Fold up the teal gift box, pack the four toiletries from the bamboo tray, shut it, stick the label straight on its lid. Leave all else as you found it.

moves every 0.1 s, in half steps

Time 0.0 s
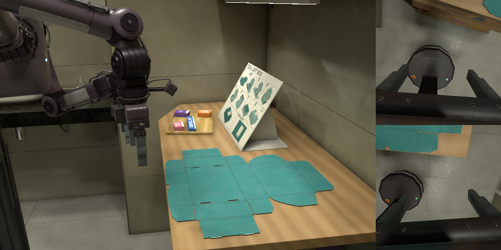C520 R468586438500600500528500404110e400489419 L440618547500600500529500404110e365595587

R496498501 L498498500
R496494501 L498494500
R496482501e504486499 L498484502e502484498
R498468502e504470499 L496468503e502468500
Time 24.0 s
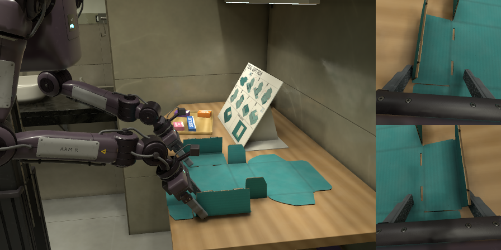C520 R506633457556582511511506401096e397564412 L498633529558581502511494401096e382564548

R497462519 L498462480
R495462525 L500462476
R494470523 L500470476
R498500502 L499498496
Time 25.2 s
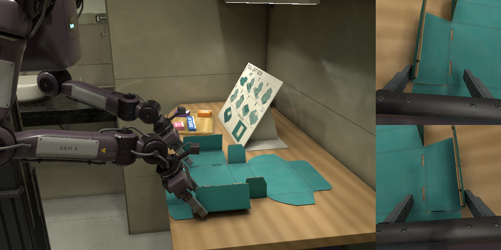C520 R506632457556582511511506401095e397564413 L498632528558581501511494401096e381564548

R495466525 L501464473
R494468534 L502466465
R493472540 L502472459
R492480546 L502482455
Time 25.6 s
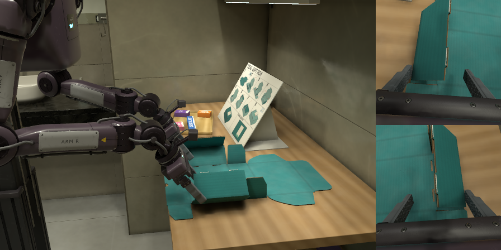C520 R505625462557582510510505401096e398564413 L498625522558581502512495401096e382564547

R493490548 L504490455
R494492546 L504492457
R496496542 L502496459
R495500525 L501498473
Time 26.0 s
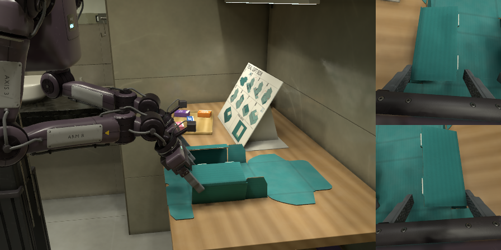C520 R504623472556582511511506401095e401566416 L500623513558581502511494401095e386565545

hold
R497498505 L497498496500500500500
L498498498
hold
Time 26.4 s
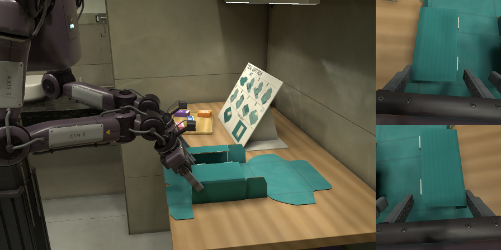C520 R504623473556582511511506401095e401566417 L500623512558582502511494401095e386565545

hold
hold
R500500498
L498498498
R500500498
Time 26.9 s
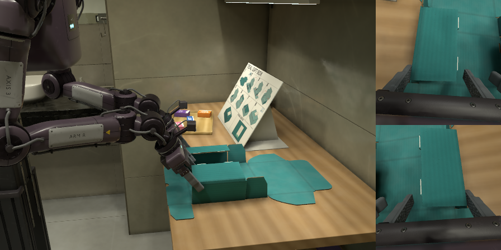C520 R504623473556582511511506401095e401566417 L500623512558582502511494401095e386565545

hold
hold
hold
R493504461499500504500 L483502542499500504500
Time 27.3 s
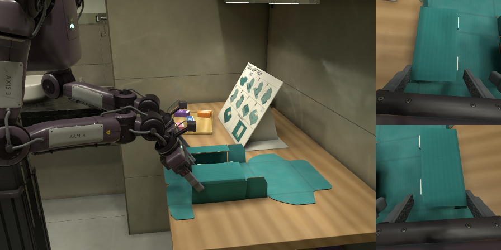C520 R504623472556582512511506401095e401566417 L499623513558582501511494401095e386565545

R485510419500500510476 L465508584498500511476
R462508405499498514500 L442508590499502514500
R443506413497498519460 L426506575499502518460
R457508433495500517460 L444508557502502520460
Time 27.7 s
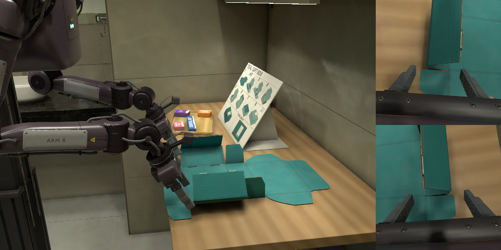C520 R496625452545588510511506401092e390562411 L487625531547588500511494401075e374561548

R481512453491500516460 L471512542505500517460
R498516466491500516460 L490516532507500517460
R503518471491500516460 L495518529507500517460
R501520473494500511460 L497520529503500514461
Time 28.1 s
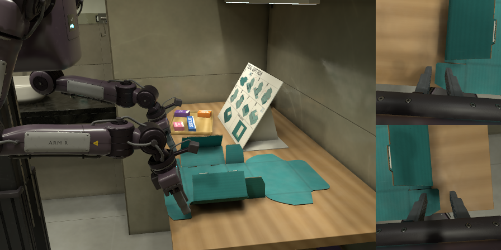C520 R495629445535594504511500401035e391562412 L484628538536593504511500401018e375562548

R501520473498500509460 L497520527500500508500
R500518478499500506473 L496518521499500506500
R501518484499500504500 L499518514
R502520491 L500520508500500502500
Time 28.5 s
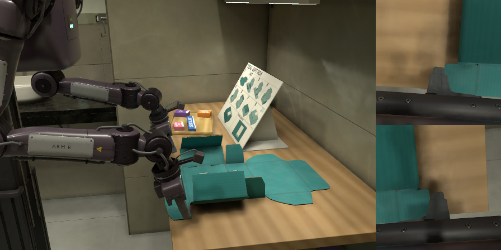C520 R496633441531595504511500401000e393563415 L484633542532595503511500401000e378563544

R502520498500500502500 L501520504500500502500
R500518500 L500518500
R498516500 L498516498
L496510501
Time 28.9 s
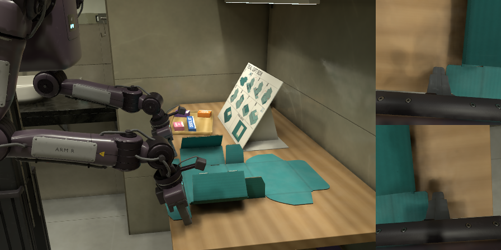C520 R496637441530595504511500401000e394564415 L484637543531595503511500401000e379563544

R496502499
hold
hold
R493502507 L494498491
R488502514 L491498483
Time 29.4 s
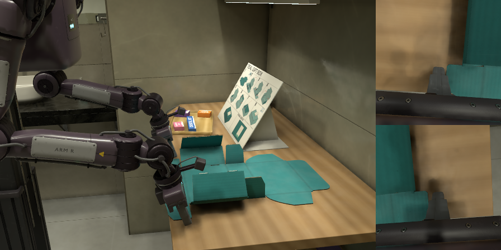C520 R496637441531595503511500401000e394564415 L484637542531595503511500401000e379563545

R485502517 L491498483
R487498517 L495496487
R492484514 L496484491
R497468515 L498468490
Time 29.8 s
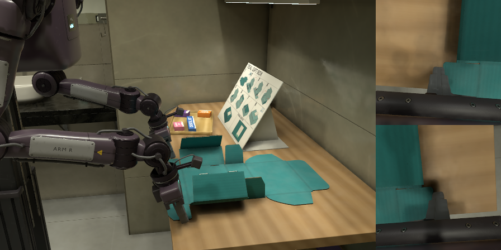C520 R494636443530595503511499401000e394563414 L483636540531595504511501401000e378563546

R497462519 L499462484
R496462521 L500462480
R497462517 L501464482
R499470514 L499472484
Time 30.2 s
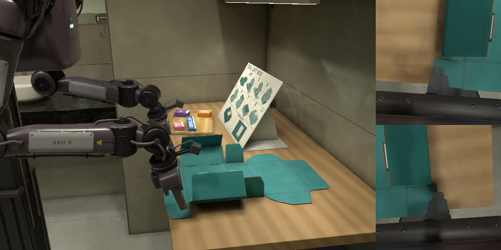C520 R493628447530595504511500401000e393563412 L483628536531595503511500401000e377562547

R503498485 L499498514
R504528458 L496528543
R501548461 L493548538
R498552480 L495552519
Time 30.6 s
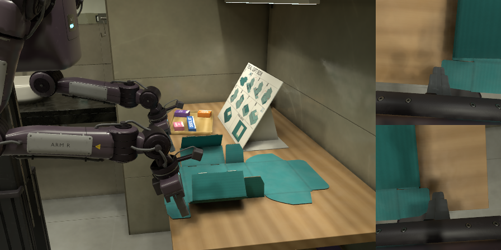C520 R494633441530595504511500401000e392563415 L482633542531595503511500401000e377563544

R499534496 L498532502
R498510511 L500510490
R497500517 L499500484
R497496517 L499496482
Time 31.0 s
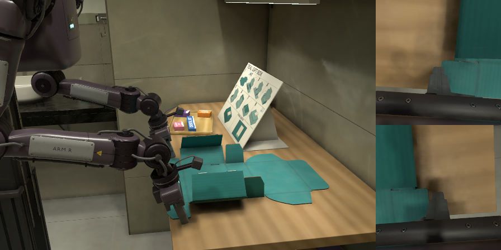C520 R494637442530595504511500401000e393563415 L483637541531595503511500401000e378563544

R497482515 L499482486
R498468511 L500468490
R496460513 L499460486
R495456519 L500458478
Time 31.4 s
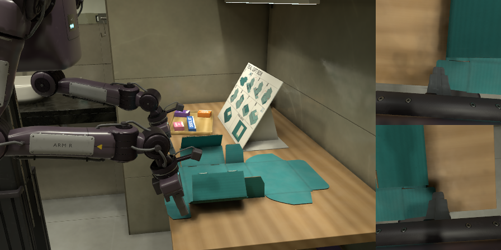C520 R494632445530595504511500401000e393563414 L483631538531595503511500401000e377563545

R495460527 L501460471
R496466533 L502464467
R495472538 L503472463
R494482542 L504482458
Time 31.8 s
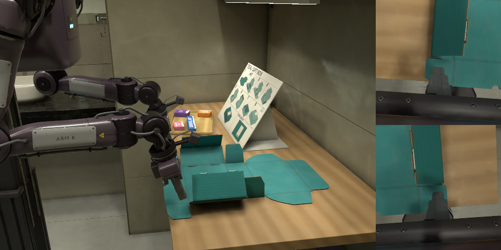C520 R493624452530595504511500401000e396563410 L484624530531595503511500401000e379563549

R494502546 L504502455
R492520546 L503520453
R493526548 L503528451
R493530548 L503530451
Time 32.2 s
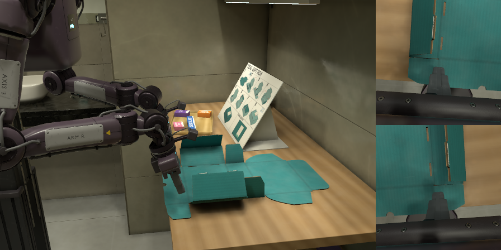C520 R492627463530595503511500401000e403565408 L485627520531595504511500401000e385564553

R494534542 L502534459
R495536529 L501536471
R497534515 L499534484
R497528505 L497528494
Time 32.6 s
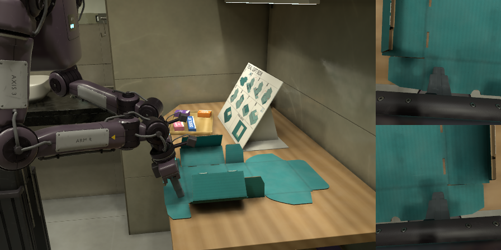C520 R491635469530595503511500401000e406566412 L486635514531595504511500401000e390565552

R498516500 L498516498
hold
hold
hold
hold
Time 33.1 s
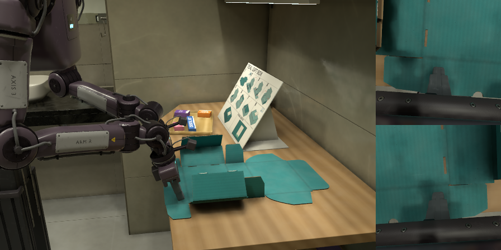C520 R491637469531595504511500401000e406566412 L486637514531595504511500401000e390565551

R497460494 L497456505
R498420488 L497416515
R500414465 L494414542
R502436443 L491436571
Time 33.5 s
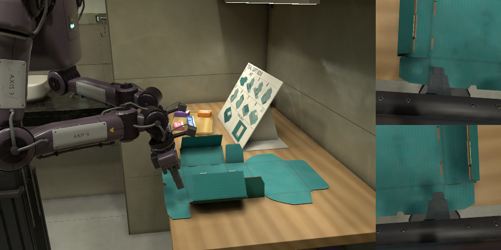C520 R492624466530595504511500401000e405565407 L485624518531595503511500401000e387564554

R506470422 L490470587
R507502409 L489502596
R507526409 L489526592
R506540422 L490540577
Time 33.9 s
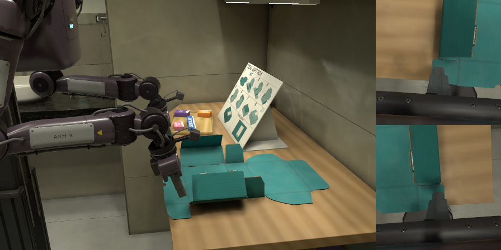C520 R493623447530595504511501401000e393563413 L483623538531595503511500401000e376563543

R503546453 L494546546
R501546484 L499546514
R500550498 L500550502
R498550500 L498550500
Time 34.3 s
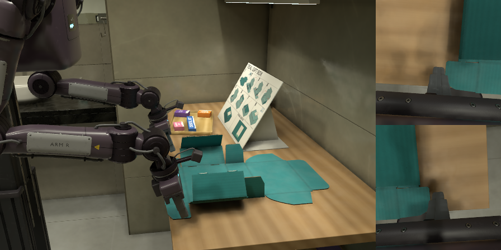C520 R494634441530595504511501401000e391563418 L483633544531595503511500401000e377563540

R496530501 L498530500
R496508501 L498508498
hold
hold
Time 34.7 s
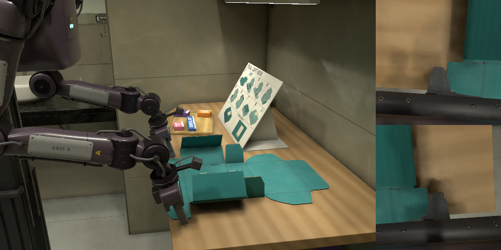C520 R494637441531595504511500401000e392563418 L483637543531595503511500401000e378563540

R495502507 L499498492
R495502515 L497498484
R493502520 L497498484
R495498519 L498496488
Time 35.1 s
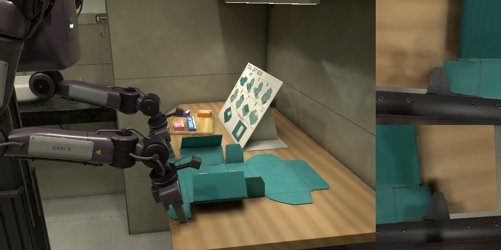C520 R493637443531595503511500401000e392563417 L482637541531595503511500401000e378563541

R497484517 L501482494
R497468517 L500468492
R497460517 L499462484
R495462519 L500462478
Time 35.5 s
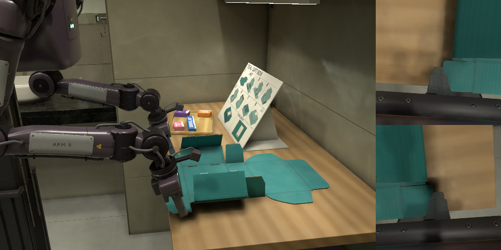C520 R493632445530595503511499401000e392563415 L483632540531595504511501401000e377563542

R494464523 L499464474
R496470521 L500472478
R499498494 L498502509
R504530465 L495530538
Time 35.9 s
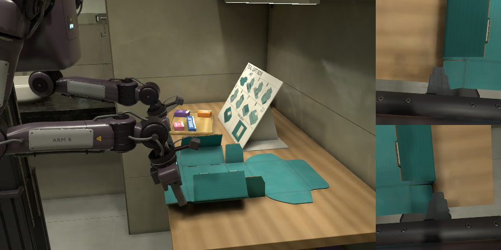C520 R493628446530595503511500401000e392563414 L483627539531595504511501401000e376563543

R501548463 L495548538
R498550480 L495550519
R498532498 L498532502
R498510511 L500510490
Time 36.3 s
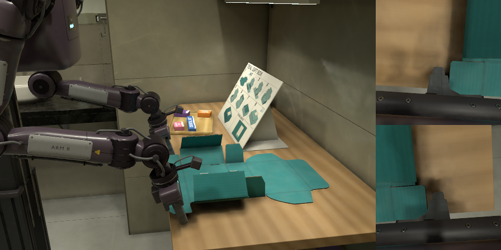C520 R494637442530595504511500401000e392563418 L482637543531595503511500401000e377563539

R497500515 L499502484
R497496517 L499496482
R497482515 L499482486
R498468513 L502468487
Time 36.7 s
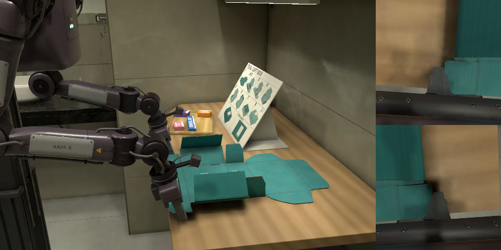C520 R493636444530595503511500401000e392563417 L483635540531595504511500401000e377563541

R497460517 L501460482
R496456523 L500456476
R497458529 L501460471
R496464533 L502464467
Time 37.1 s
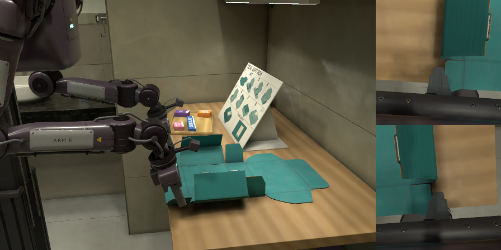C520 R493627449530595504511500401000e393563414 L483627536531595504511500401000e377563543

R495472538 L503472463
R494482542 L502482459
R494500544 L504500455
R492518546 L503518451
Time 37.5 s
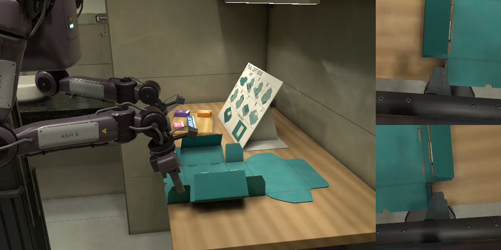C520 R492624458530595504511500401000e399564410 L484623527531595504511500401000e381563549

R493528550 L503528449
R493532550 L503532451
R493544540 L503536461
R497550529 L503540471
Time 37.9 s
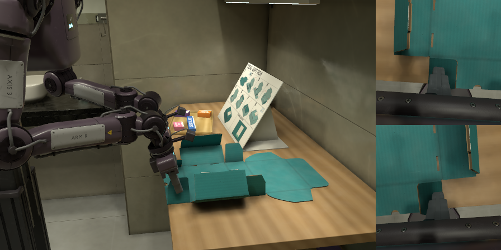C520 R491631468530595503511500401000e405566412 L485630517531595504511500401000e387565550

R499536516 L501534484
R497528505 L497528494
R496516499 L496516501
L496508501
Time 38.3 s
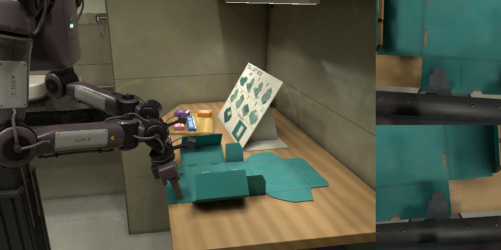C520 R491636471531595504511501401000e405566415 L486636515532595503511500401000e388565548

hold
hold
R505472485500498490512 L496470523502498489512
R511434472502498477529 L496432543504498477529
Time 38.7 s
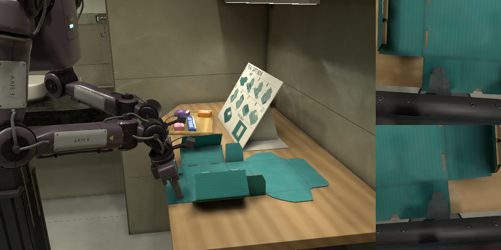C520 R492634469534594504512500401000e404566413 L486634516534594504512500401000e386565550

R507412472503498471500 L495412538503498471500
R496418478503498471540 L490418522503498471540
R495448487503498473540 L492446512503500473536
R499478492503500475539 L495478505503500475500
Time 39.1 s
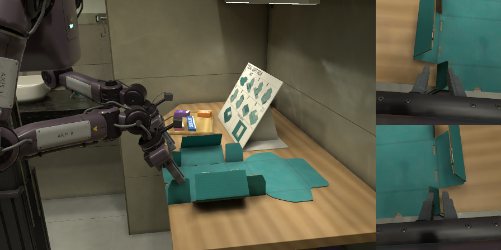C520 R492618465552585507513500401022e402562399 L484618523553584507513500401039e380559563

R499494496503500475500 L498494502503500475500
R498500498503500475500 L498500500503500475500
R496516499501500475500 L496516499504500477500
R496532501501500475500 L496534499503500475500
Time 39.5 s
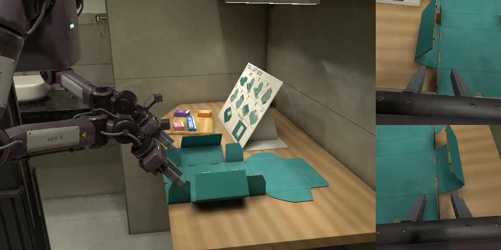C520 R492619464567574509513500401047e400560396 L484619523568573509513500401047e377557565

R498556500503500475500 L498556498501500475500
R496570503504500477500 L498570498502500477500
R498548500503500485500 L500548498501500486500
R498516500
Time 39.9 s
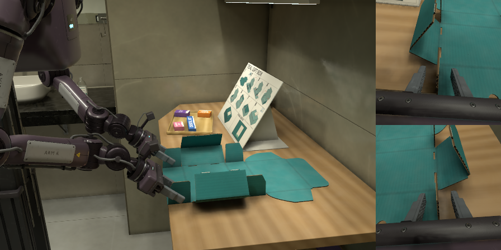C520 R492631464578562510513500401047e399561399 L484631523578562510513500401047e377559561

hold
L496500501500500500500
L496500501
R498498500500500500466 L498498500500500500466
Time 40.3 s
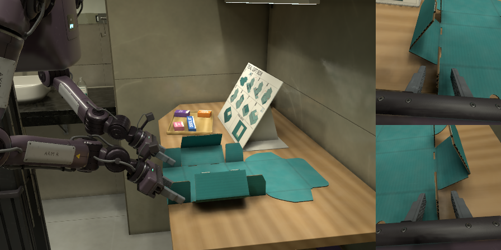C520 R492631464578562511513501401047e399561399 L484631523578561510513500401047e377559561

L500498498
R498500500 L499500496
R498500500
L497498496
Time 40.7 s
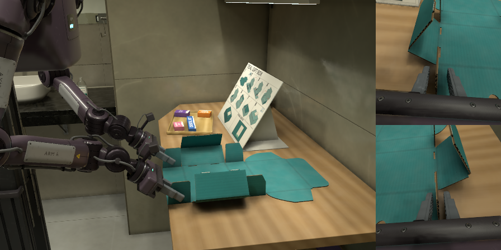C520 R492632465578562511513501401013e399561399 L484631522578561510513500401025e377559561

R498498500500500500487 L498498498500498500475
hold
hold
hold
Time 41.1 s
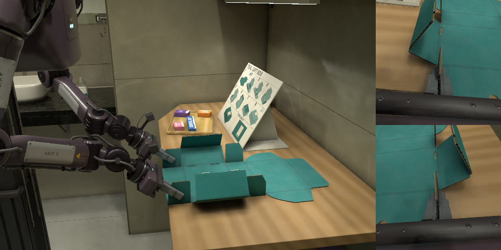C520 R492631465578562511513501401002e399561399 L484631522578561511514500401003e377559560

R500498500498500502500 L498500500500500502500
R502496500497500515500 L502496502499500514500
R506494501495500529500 L506494501497502529500e515500514
R508492500496500535500e522504498 L508492500496502535500
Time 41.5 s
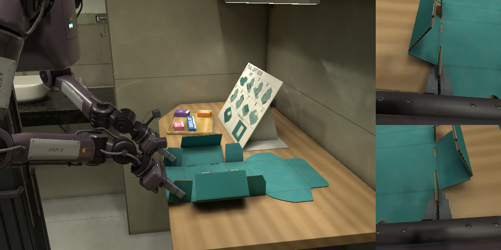C520 R493631465568573509513500401002e400561399 L485630522569572509513500401002e379559562

R510492500495500538500 L508494500494500536500
R510494500495500538500 L508494500495500538500
R508494500495500538500 L508494500497502537500
R508494500494500536500 L509496502497502537500
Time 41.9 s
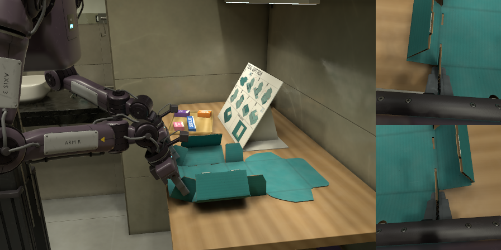C520 R495629465546589506513500401002e405563402 L488629522546588506514500401002e384562560

R508496500494500536500 L509496502494500536500
R510496500495500538500 L507498505495500538500
R510498500495502538500 L507498505497500537500
R512500500495502538500 L509500504497502537500
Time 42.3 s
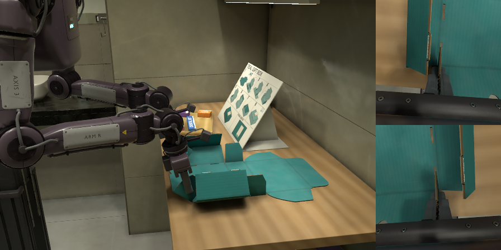C520 R498628466520598503513501401002e409567416 L490628523521598503514500401003e390566547

R512500498495500538500 L511500504497502537500
R512502498494500536500 L511502504495500538500
R510502498494500534500 L509502504496500533500
R506502499496500521500 L502502502498502523500
